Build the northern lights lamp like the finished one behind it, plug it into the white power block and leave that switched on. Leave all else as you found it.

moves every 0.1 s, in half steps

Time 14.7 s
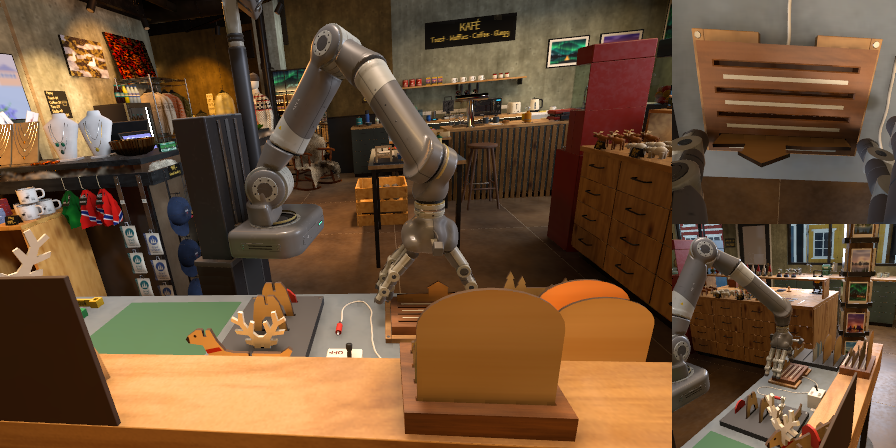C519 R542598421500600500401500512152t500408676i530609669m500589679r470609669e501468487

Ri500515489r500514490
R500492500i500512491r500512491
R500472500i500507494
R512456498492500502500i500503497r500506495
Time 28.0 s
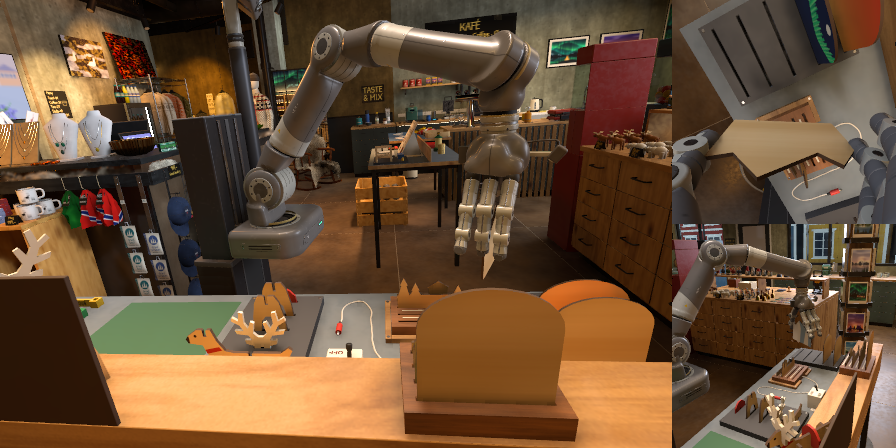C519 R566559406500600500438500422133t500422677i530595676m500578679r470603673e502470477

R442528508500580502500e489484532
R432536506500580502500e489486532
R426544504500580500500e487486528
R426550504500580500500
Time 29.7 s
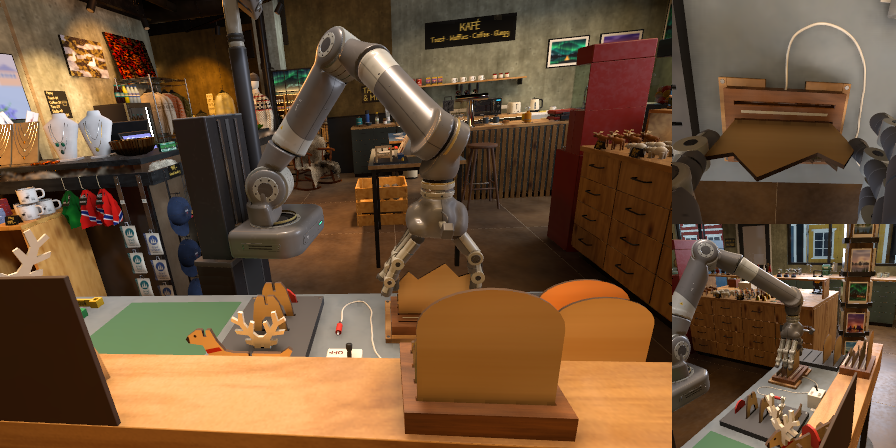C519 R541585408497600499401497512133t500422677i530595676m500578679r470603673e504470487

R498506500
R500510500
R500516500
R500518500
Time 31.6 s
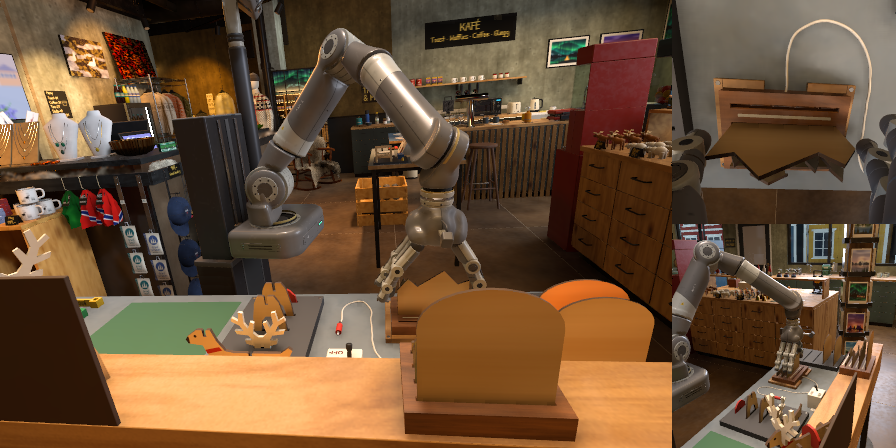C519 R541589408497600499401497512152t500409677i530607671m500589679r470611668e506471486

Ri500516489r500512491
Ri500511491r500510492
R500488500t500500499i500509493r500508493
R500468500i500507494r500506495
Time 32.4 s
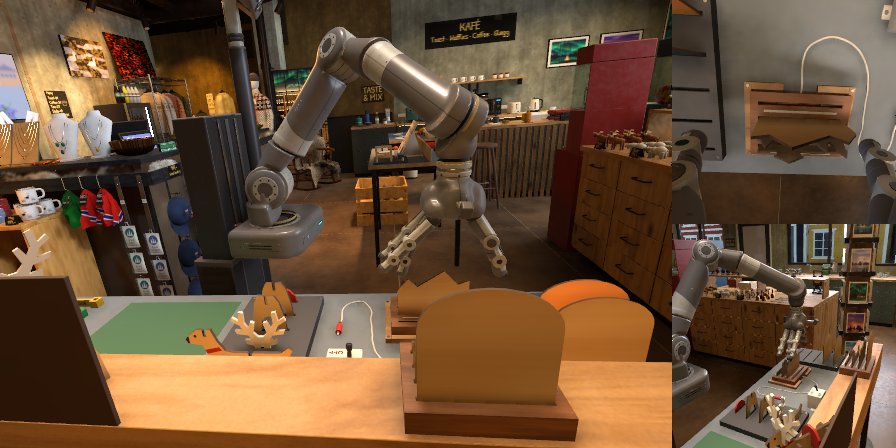C519 R550575404497600497401498512152t500407676i530625657m500591679r470625657e505470487

R583464467484500503500
R587472467476500503500
R589478467468500503500
R589484465458500501500
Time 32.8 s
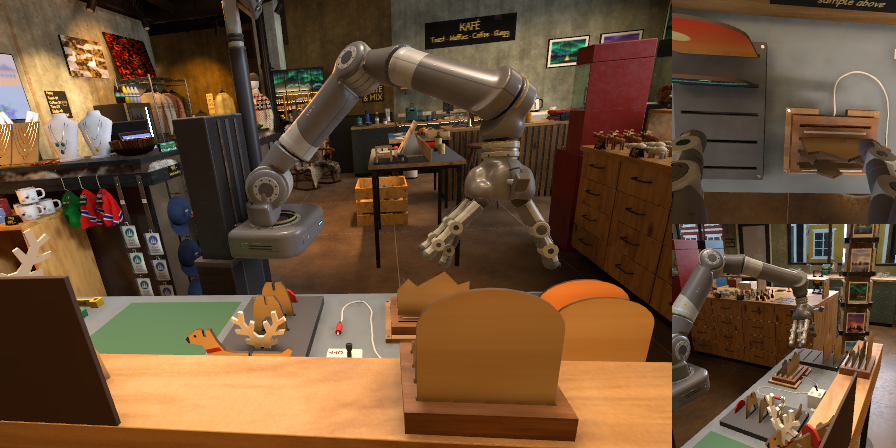C519 R569569396494597477401497513152t500407676i530625657m500591679r470625657e515479489

R587494459450500502500
R585504457444500504500
R579516455442500504500
R569528456444500504500e558594550
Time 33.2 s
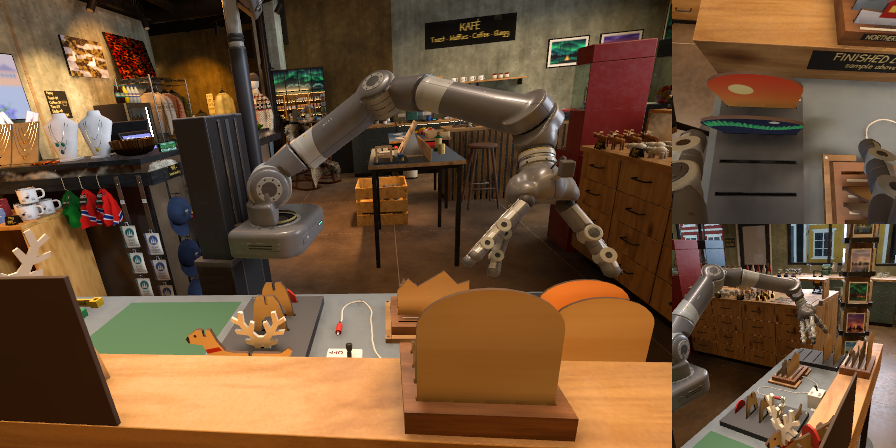C519 R586570386490581442401498514152t500407676i530625657m500591679r470625657e529495499

R555538458448500504500e551598540
R537554469462498501500e541590533
R521564483478498499500e529574523
R506554492
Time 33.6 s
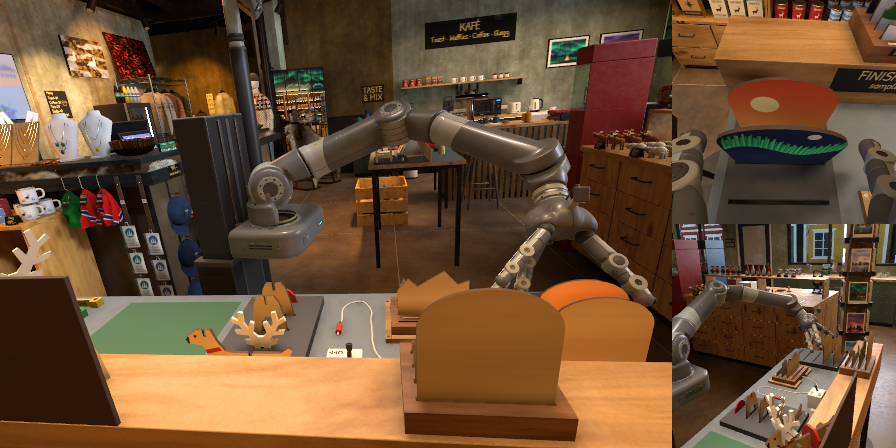C519 R594582380489565425401500514152t500407676i530625657m500591679r470625657e538514505

R498536496496498500500
R498516500
R500504502500500500500
R500500500
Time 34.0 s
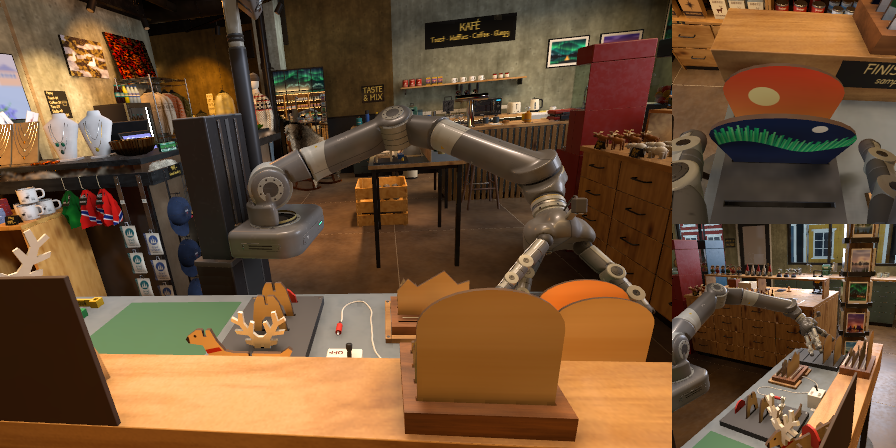C519 R593585380489564424401500514152t500407676i530625657m500591679r470625657e539517506

hold
hold
hold
hold
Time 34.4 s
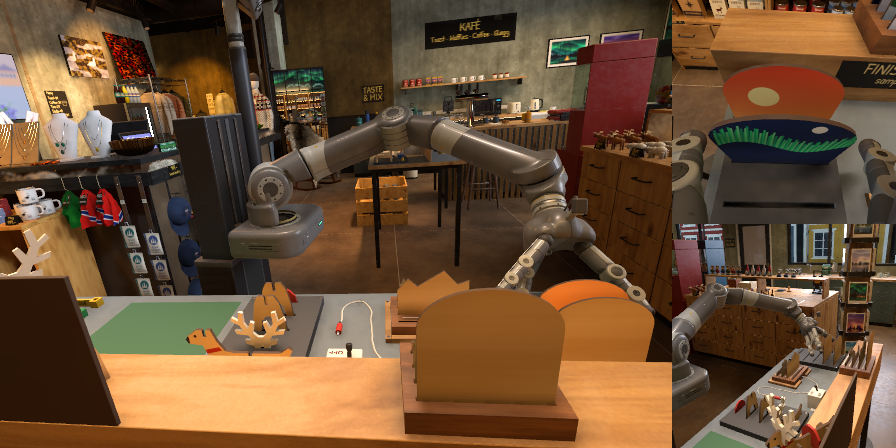C519 R593585379489564424401500514152t500407676i530625657m500591679r470625657e539517505

Rt500501500m500499499
Rt500509500m500491499
R500500498t500512500m500489499
Rt500511500m500489500
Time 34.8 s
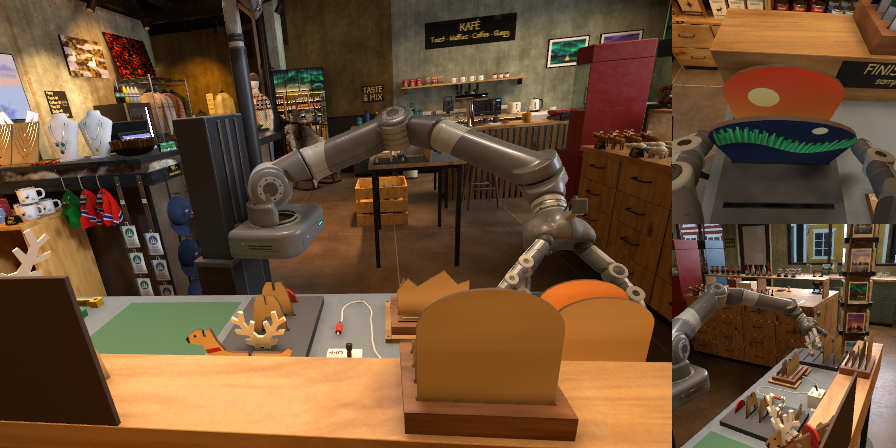C519 R593585379489564424401500514141t500416677i530625657m500581678r470625657e539517505

Rt500504500m500496501
Rt500511503i500497503m500480504r500497502
Rt500523504i500494505m500460503r500494505
Rt500534504i500492506m500446499r500492506
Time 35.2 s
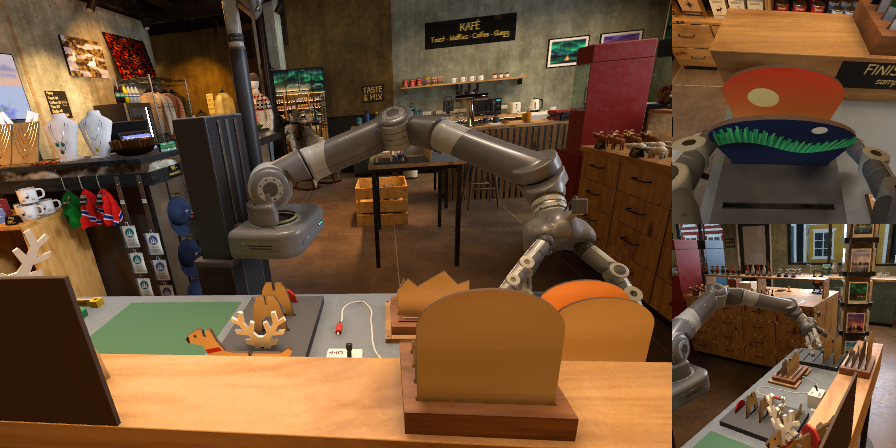C519 R593585379489564424401500514134t500419677i530621660m500576679r470621660e539517505

R500498500i500492506m500448499r500492506
R500488500t500536503i500492506m500447498r500492506
R500476500i500492505r500492505
R500462500i500492505r500492505
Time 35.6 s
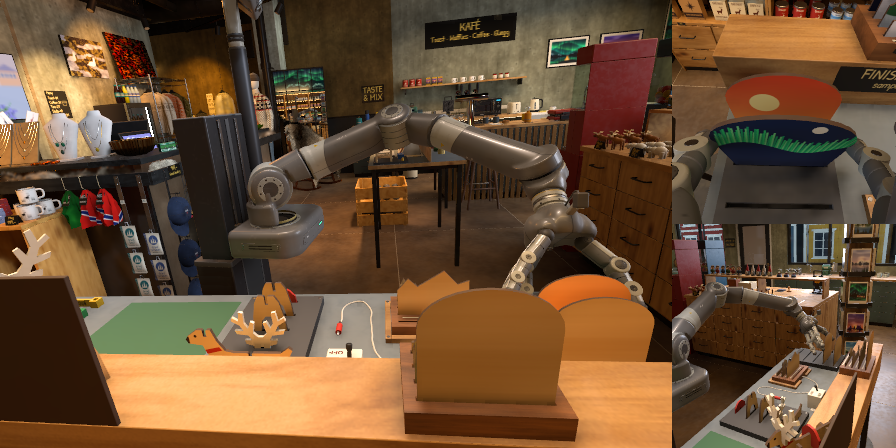C519 R593581379489564424401500514133t500420677i530611667m500576679r470611667e539516505

R494452502i500492505m500446498r500492505
R470450511t500534502i500492505m500447498r500492505
R443450522t500533502i500492505m500448498r500492505
R419460533i500492504m500449499r500492504
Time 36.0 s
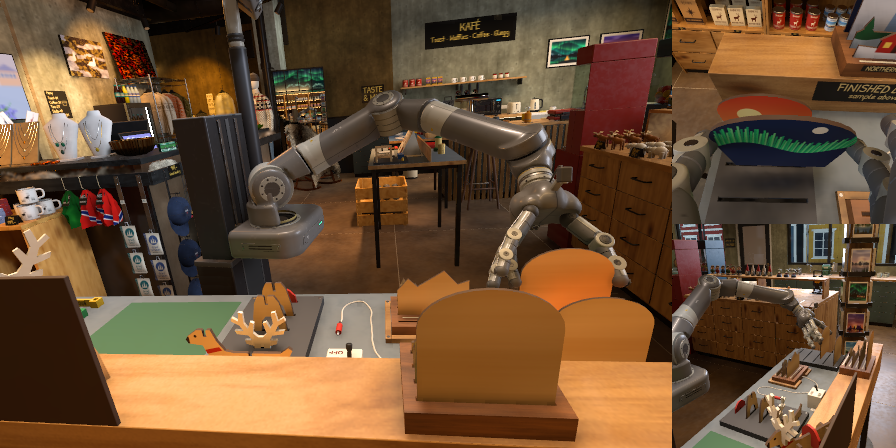C519 R585571383490564424401500513133t500420677i530602673m500576679r470602673e534507510

R409474537t500532503i500493504m500450499r500492504
R405486539t500531503i500494503m500451499
R403492539t500534503m500448498r500496502
R401496541e450458554
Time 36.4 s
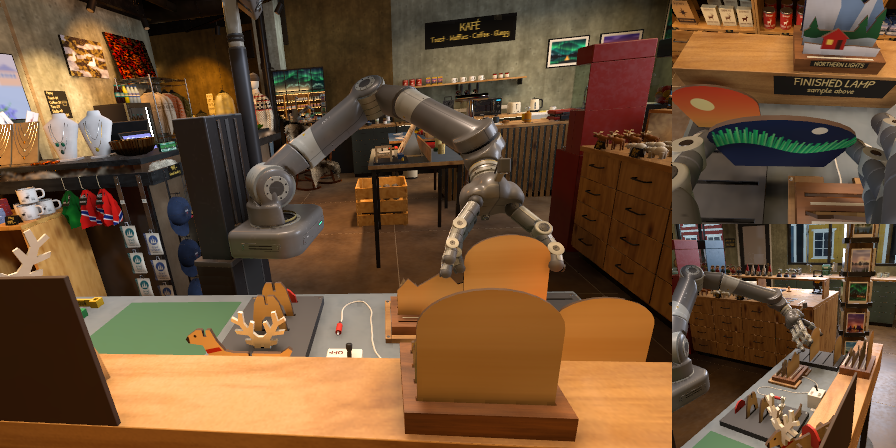C519 R564568392490564424401500513133t500419676i530595676m500575679r470595676e524495524

R403500543e450462552
R407506543e454472552
R415512541t500535503m500447498
R429524532
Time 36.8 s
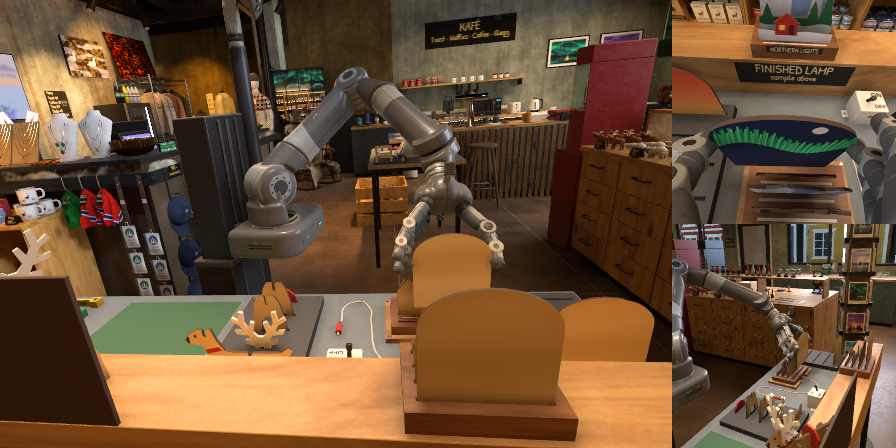C519 R544570401490564424401500513133t500420677i530595676m500576679r470595676e513488535

R451532522
R474536511
R492534504
R500522500
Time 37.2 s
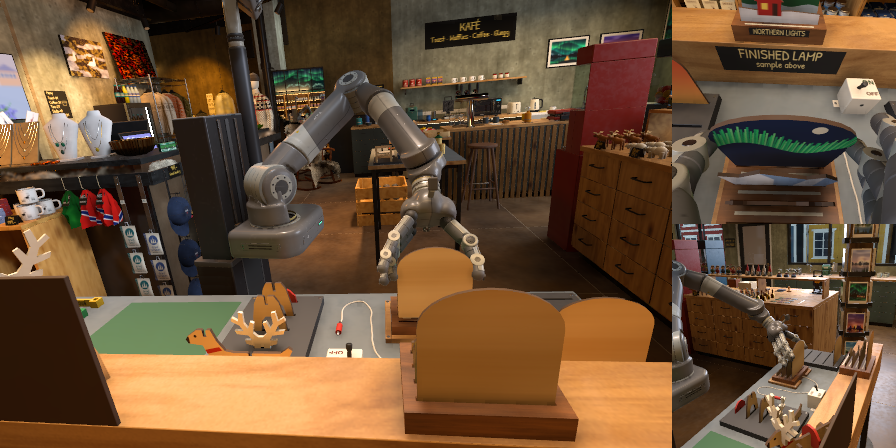C519 R539577403489564424401500514133t500420677i530595676m500576679r470595676e513490539

hold
hold
hold
R500502500
R500506500
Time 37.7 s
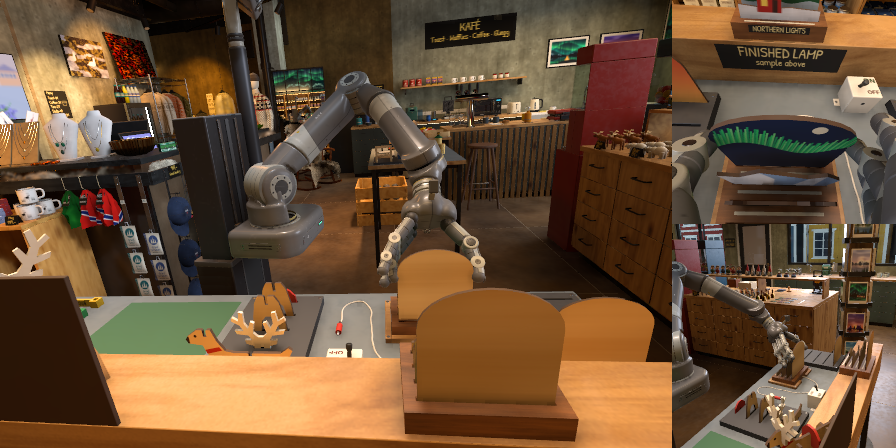C519 R540578403489564424401500514133t500420677i530595676m500576679r470595676e514491539

R500508500
R500506500498500500500
R500508500
R500510502
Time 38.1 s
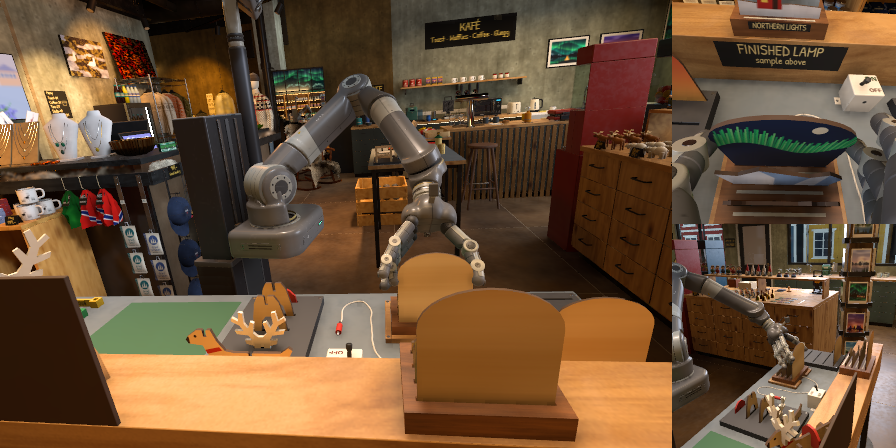C519 R540580404489564424401500514133t500420677i530595676m500576679r470595676e515493539

R500514502498500500500
R498518502
R500512502498500500500
hold
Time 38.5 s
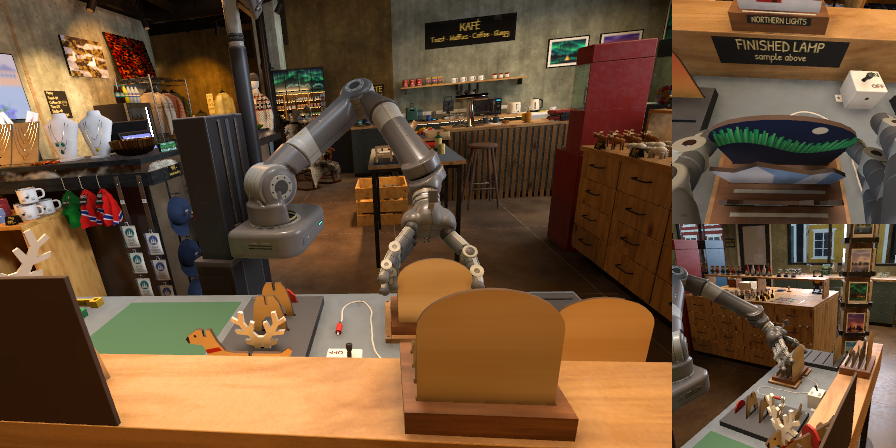C519 R540583404489562423401500514133t500420677i530595676m500576679r470595676e517495540

hold
R500500500t500527503m500460501
Rt500509502m500486502
Rt500499500m500501500
Rt500498500m500502500
Rt500497500m500502500
Rt500496501m500503501
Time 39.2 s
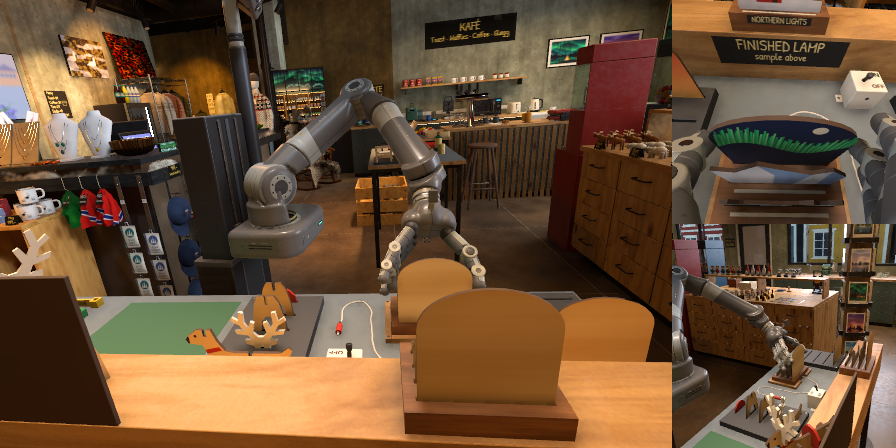C519 R540583404489563423401500514139t500417676i530595676m500579678r470595676e517496541

Rt500491500i500514492m500511500r500515492
Rt500491500i500517491r500520489
Rt500494499i500517490r500520488
Ri500516489r500516489
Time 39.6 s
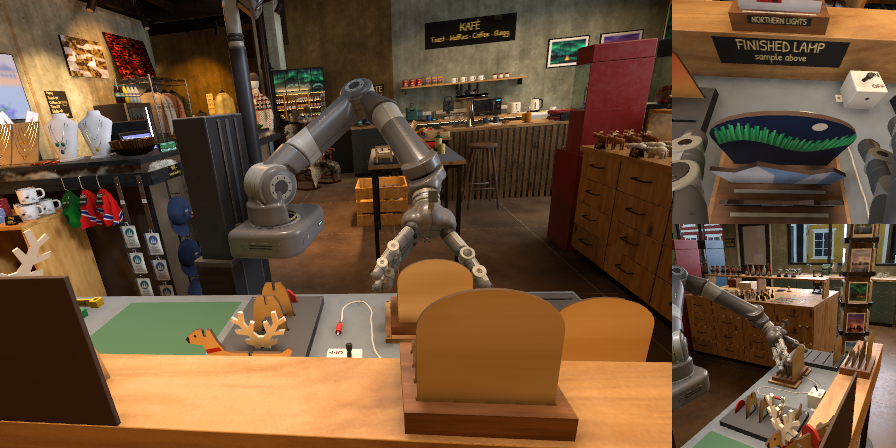C519 R540583404489563423401500514152t500407676i530610668m500590678r470612667e517496541

Ri500512491r500512491
Ri500510492r500508493
Ri500506495r500504496
Rr500503497
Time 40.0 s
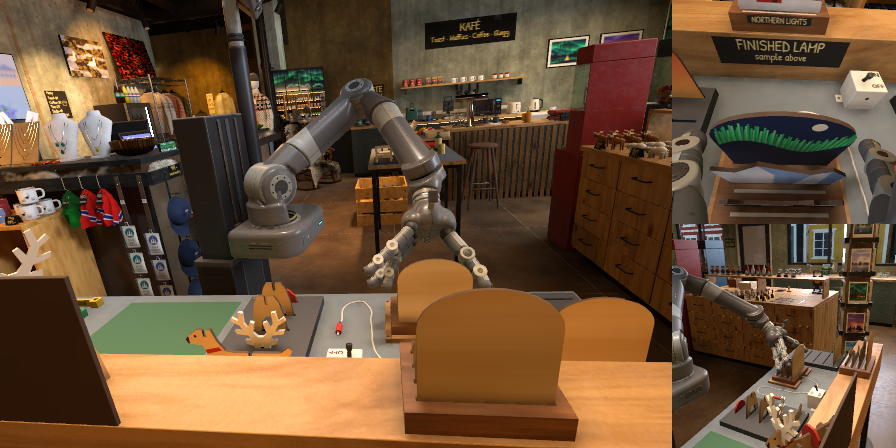C519 R540583404489563423401500514152t500407676i530622659m500590678r470621661e517496541

Rr500503497
R500496500t500504500m500496500r500504496
R500474500t500512500m500488500
R500448500t500512500
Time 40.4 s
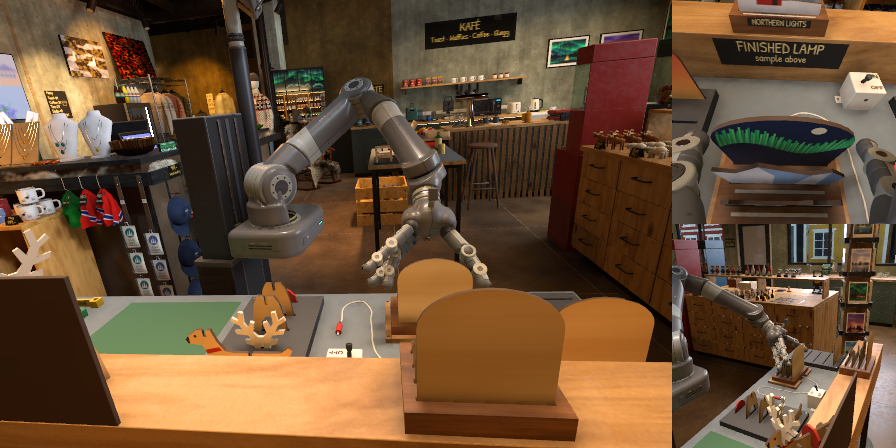C519 R540580404489562423401500514150t500412676i530624657m500585679r470620661e515494541

R500420500t500511499m500490499
R496404498502498504500t500508499m500490499
R486420492511482520500t500507500m500489500e453440481
R476444485521466535500t500506500m500489500e446420450
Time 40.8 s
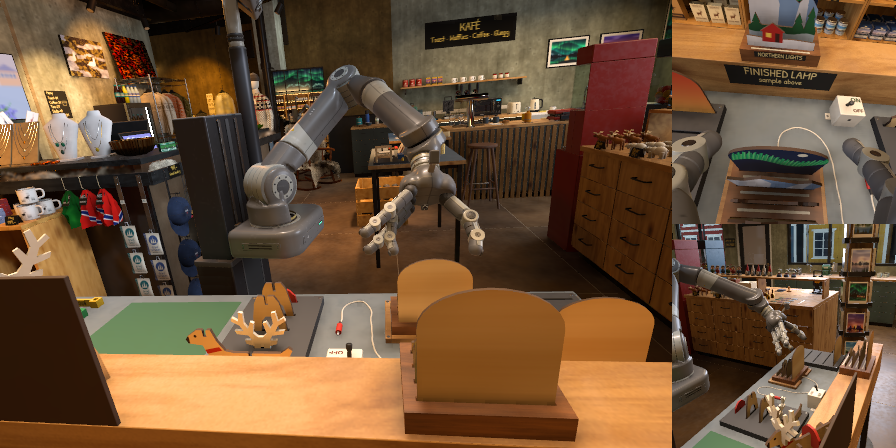C519 R538562404490565425401493508124t500424676i530624657m500571678r470620661e506484540

R461460475525460539500t500506500m500488500e442416432
R447468468527458539500t500507500m500489500e436420424
R441476468525456537500t500508500m500489500e425422414
R441486470525452535500t500508500m500488500e415428409
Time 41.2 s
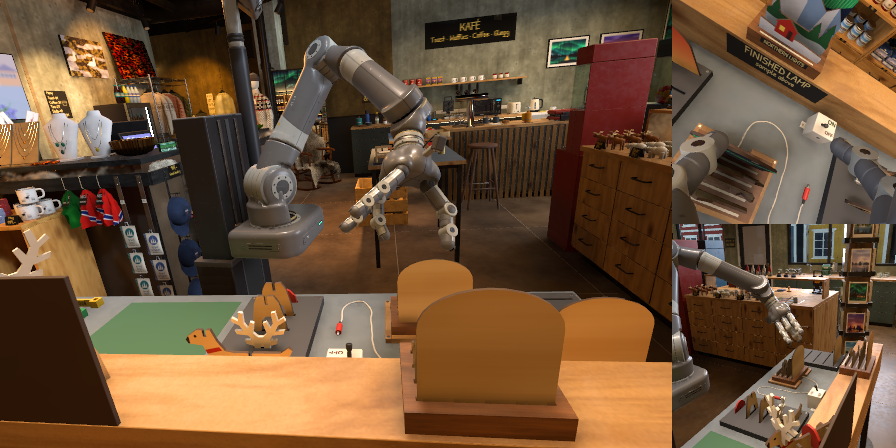C519 R528555398492576436410467472104t500431676i530624657m500558678r470620661e491465523

R439494472527450535500t500509500m500488500e411438407
R441506478527446535500t500509500m500488495e409450403
R449518484527442533500t500509500m500488489
R456528493525444527500t500509500m500487483
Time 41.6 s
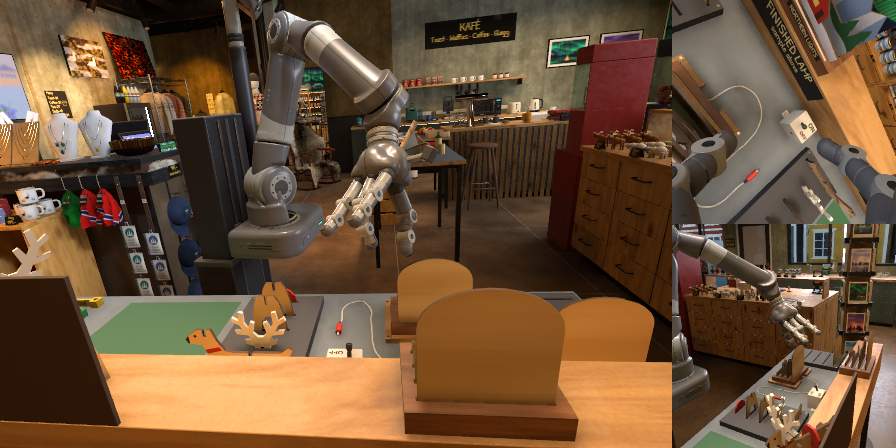C519 R515557394494587450442457431079t500440676i530624657m500542674r470620661e471454502

R464534499523448523500t500509500m500489487e462490449
R466538507523450521500t500509499m500491492e491498470
R466542513523448519500t500511493m500497497e491498474
R463544517523444517500t500512488m500497499
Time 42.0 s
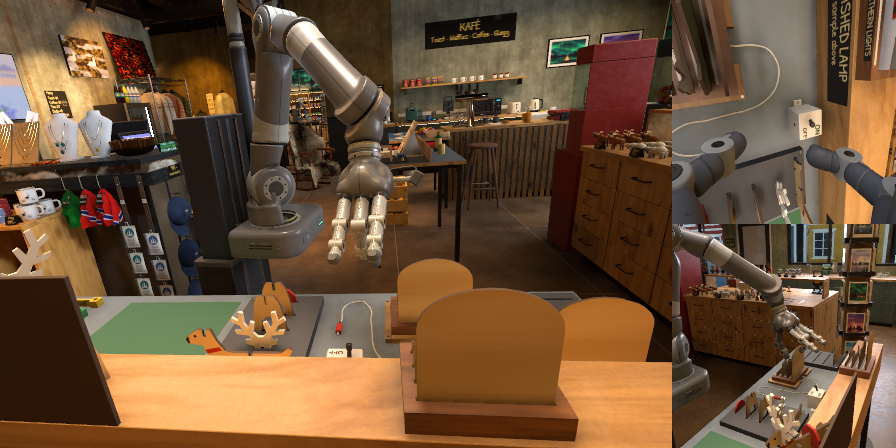C519 R508565395497594465481465408057t500451675i530624657m500531660r470620661e465452493

R457544525523442515500t500512485
R455548535522440513500t500513487
R455550537522440511500t500508495m500498499
R457550537520442507500t500503502i500498502m500490496r500503498
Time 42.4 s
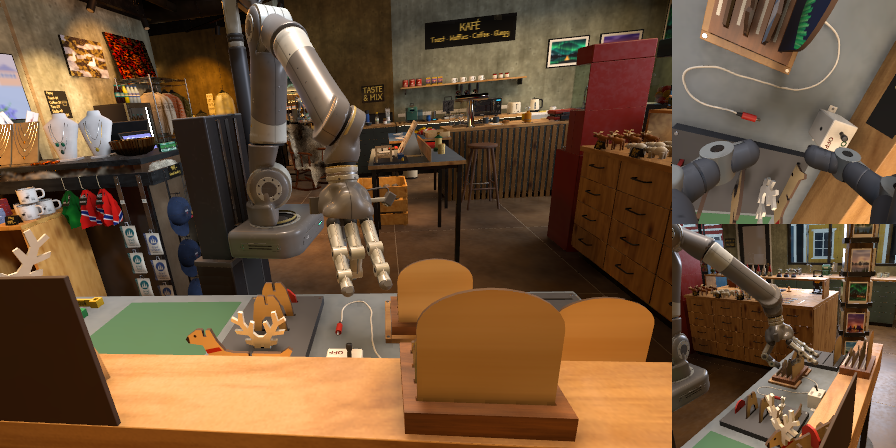C519 R498576402500598480528481406040t500466659i530624657m500529660r470620662e462452489

R463552535520444505500t500495503i500500499m500500501r500505495
R471552527518448503500t500499498m500502501
R481554517516450501500t500501496
R488556510514460500500t500503497
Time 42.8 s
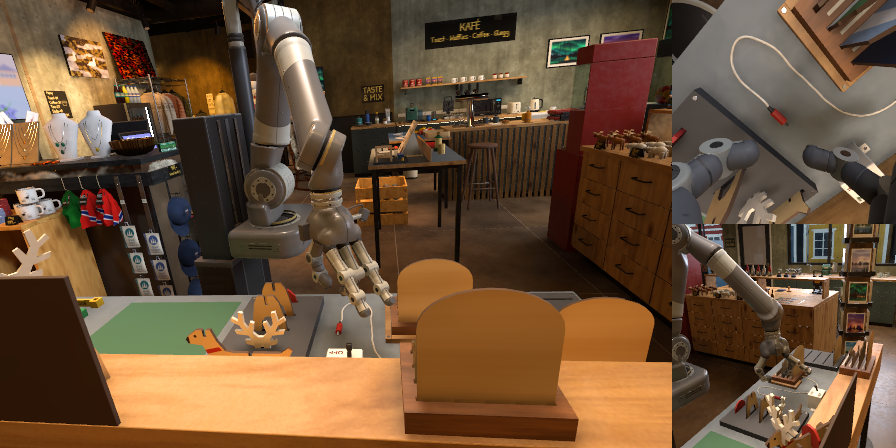C519 R492588409502600494564494423040t500465659i530620661m500528660r470624657e469454485

R492562506508480500500
R498556502502494500500t500502499i500503497
R500530500
Ri500503497
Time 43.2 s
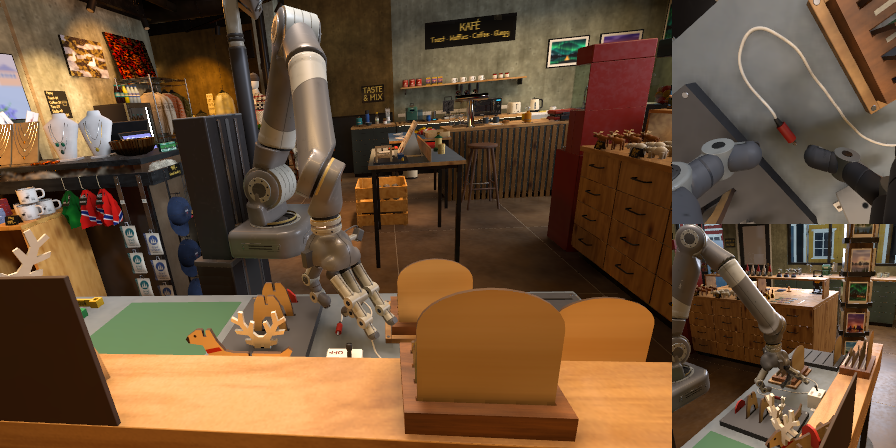C519 R491599410502600498571497429038t500467658i530618663m500529660r470624657e479458478

Rt500501500i500506494
hold
hold
R502522498
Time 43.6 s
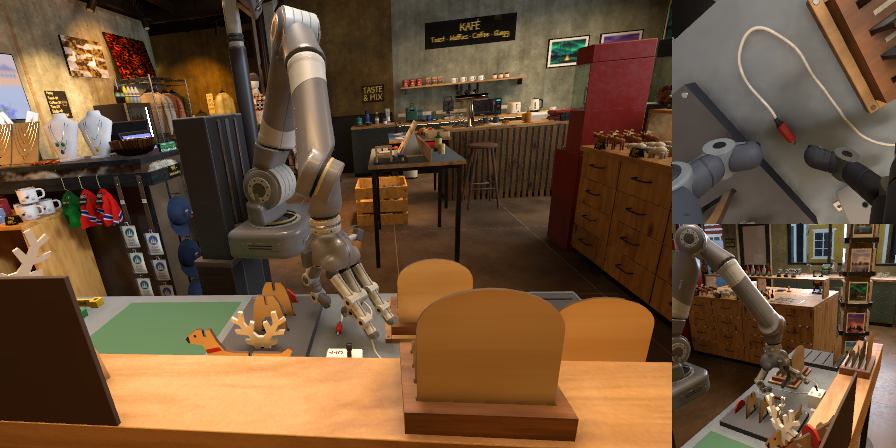C519 R491599410503600498570497429038t500468658i530619662m500529660r470624657e478458478

R506542496
R506542494
R502528496
R502518498
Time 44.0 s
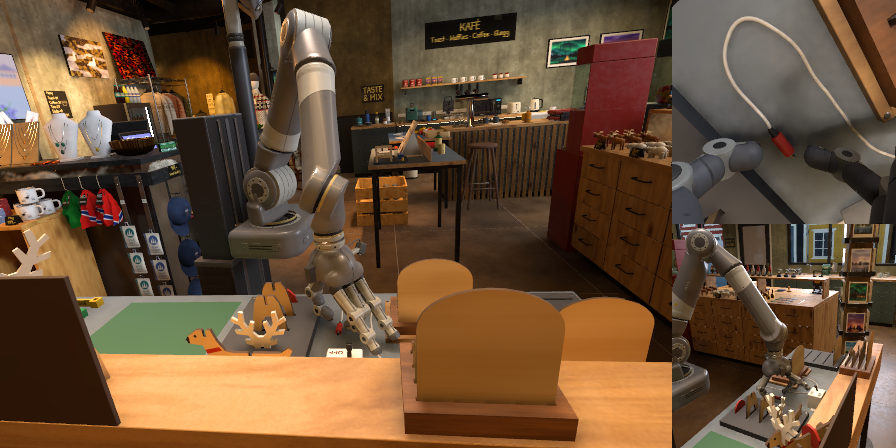C519 R492607409502600498570497429038t500468658i530619662m500529660r470624657e485461473

R506514496
R506514494
R504512494
R504506496
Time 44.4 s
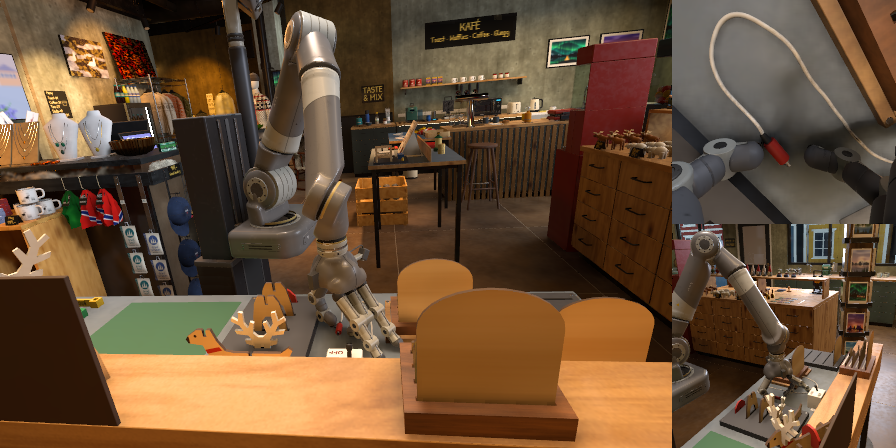C519 R493610408502600498570497429037t500469658i530619662m500529660r470624657e487463471

hold
R502500498
hold
hold
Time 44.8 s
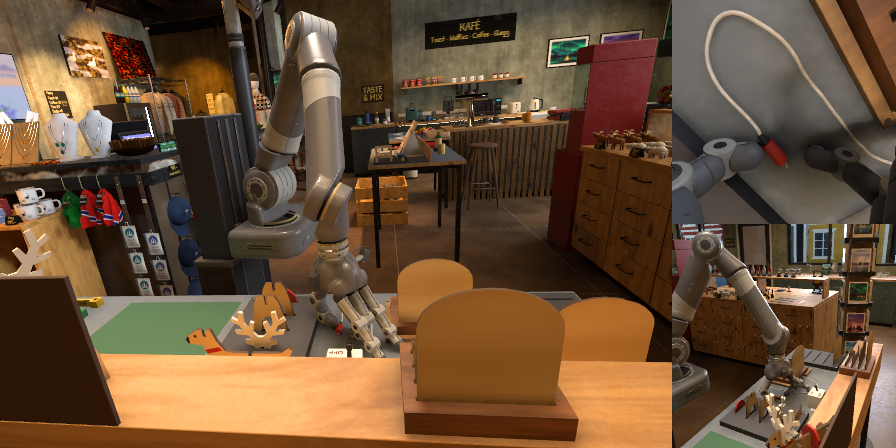C519 R493610407503600498570497429037t500469658i530619662m500529660r470624657e487463470

hold
hold
Rt500505500m500495500
R502502502
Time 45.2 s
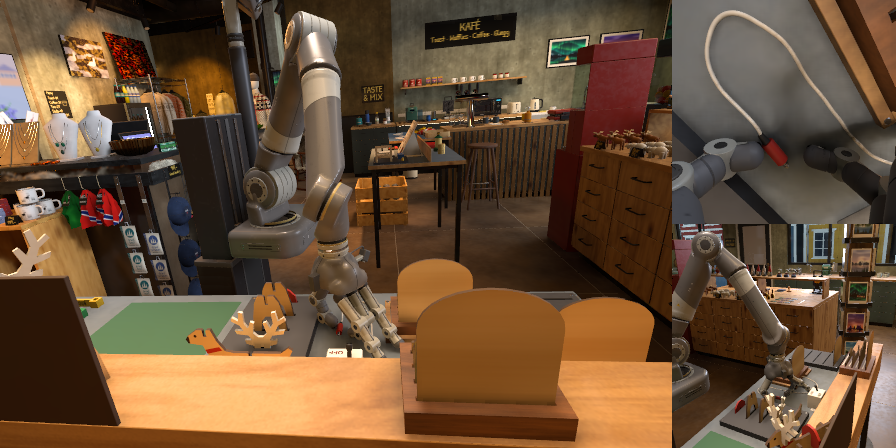C519 R493610407503600498570497429034t500470658i530619662m500527660r470624657e487463470

R502504502m500495500
R500504500t500499500m500495500
Rt500497500m500495500
Rm500495500
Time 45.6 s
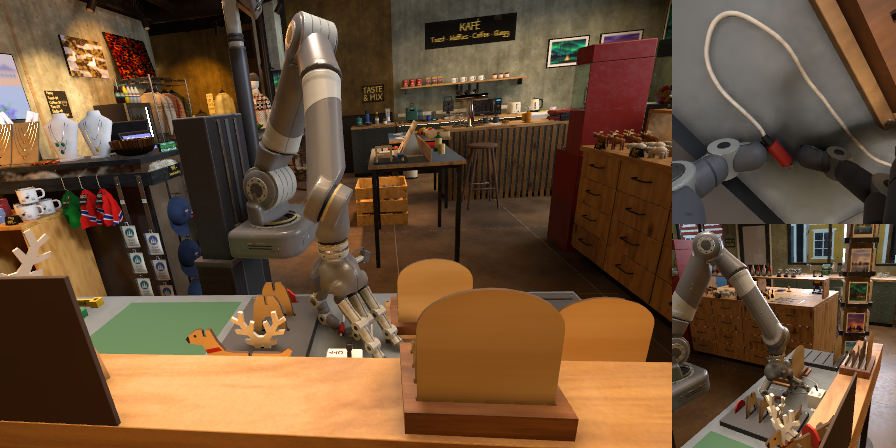C519 R494610407503600498570497429027t500471658i530619662m500521660r470624657e488464470

Rm500495500
Rm500495500
Rm500495500
Rm500495500
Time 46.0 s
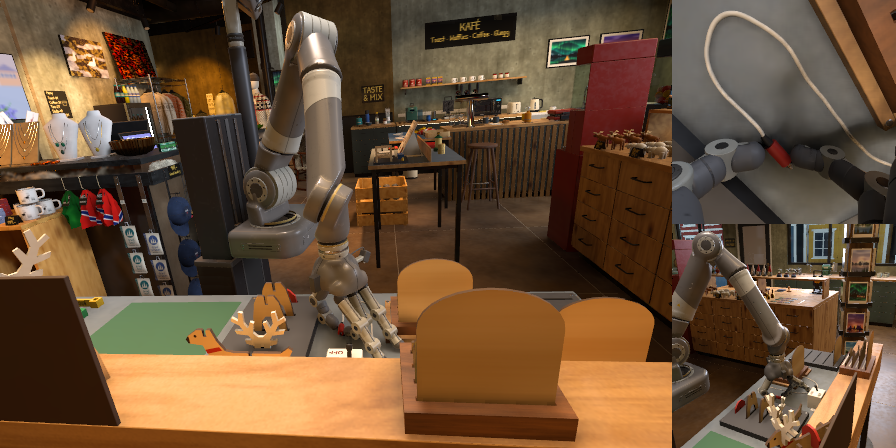C519 R494610407503600498570497429022t500470657i530619662m500516660r470624657e488464470

Rm500495500
Rm500495500
Rm500495500
Rm500495500
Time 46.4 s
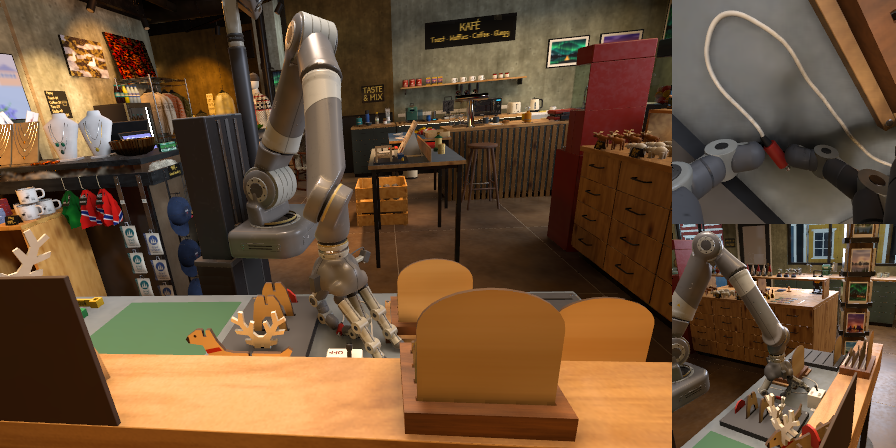C519 R494610407503600498570497429017t500470658i530619662m500510660r470624657e488464470

R500494500t500507499m500495497r500499501
R500486500t500514496i500503498m500486491r500497503
R500480500t500522491i500499501m500477483r500494505
R502476498500498500500t500520490i500495504m500477483r500492506
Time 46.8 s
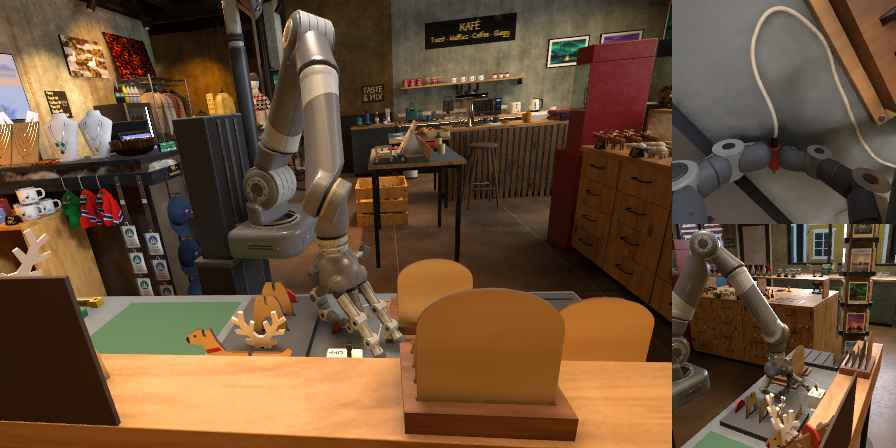C519 R494607407503600498571497429002t500477658i530619662m500502655r470621660e486462472

R507474480500484500500t500520489i500491506m500477485r500492506
R511474462500468500500t500517492i500492506m500483490r500492506e500502492
R511480458500460502500i500493505r500492505
R509488470500468502500t500505502i500513490m500507506r500510493
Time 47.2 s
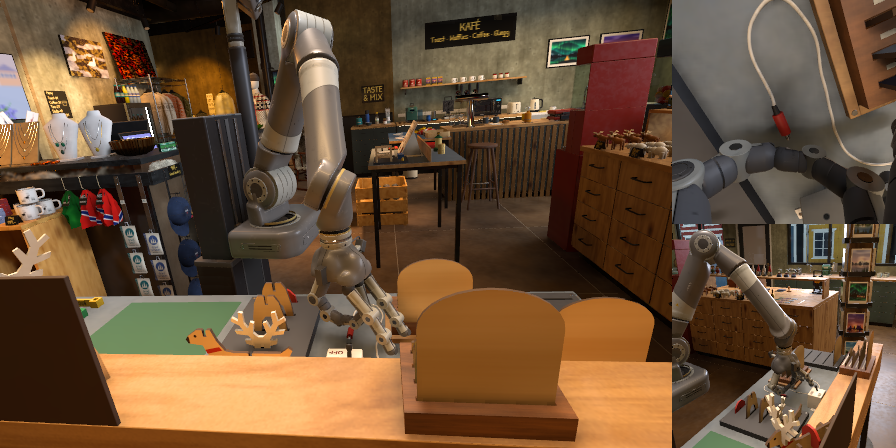C519 R496602400502600498585497448000t500482657i530610668m500500655r470611667e485462471

R504496486500484500500t500506501
Rt500507501
Rt500507499
R500500502t500498499m500510502
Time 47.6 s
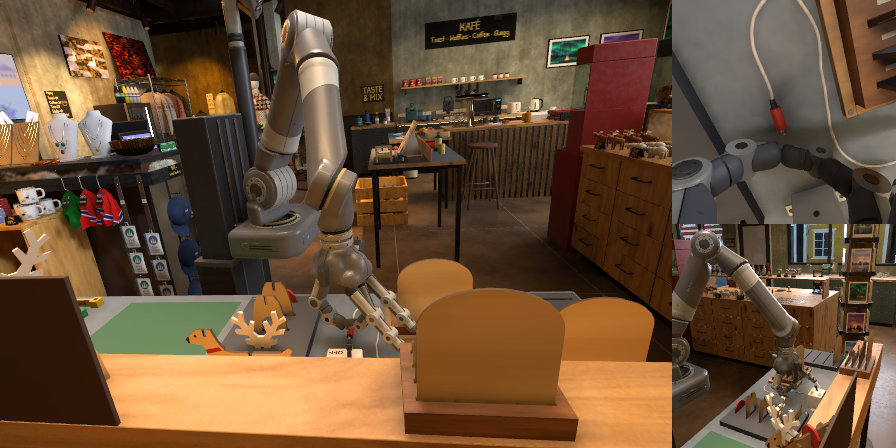C519 R496602399503600499587497451000t500486660i530624658m500507659r470623658e485463469

R502500508500506500500t500488500m500517501r500502498
R502502514500512500500t500482500m500522500
R503502516500514500500t500484501
R505502516500514500500
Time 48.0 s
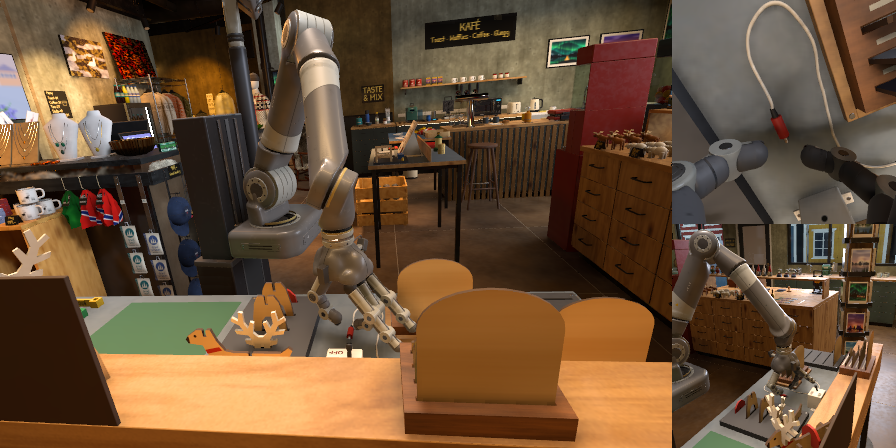C519 R496602402503600498583497444033t500471659i530624657m500527660r470623659e485462471

R505502516500514500500
R503502516500512500500t500498499
R502502514500510500500
R502502510500508500500t500500499
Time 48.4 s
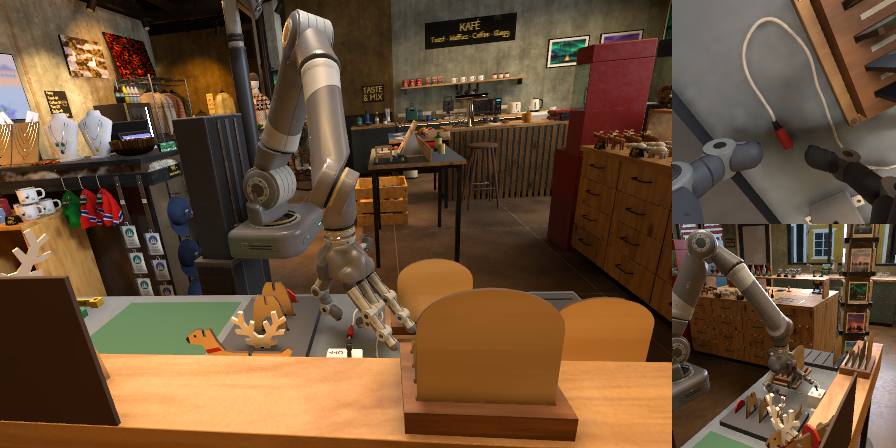C519 R497603405503600498577497437038t500468658i530624657m500530660r470623659e486462473

hold
hold
R500514498500502500500
R502526498500506500500
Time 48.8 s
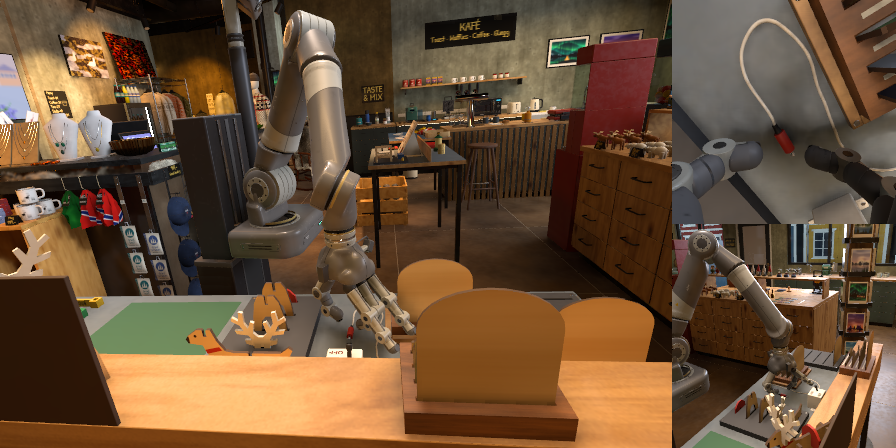C519 R497605405502600498576497435038t500468658i530624657m500530660r470623659e487462473

R502528500
R500526500
R500520500
R500514500
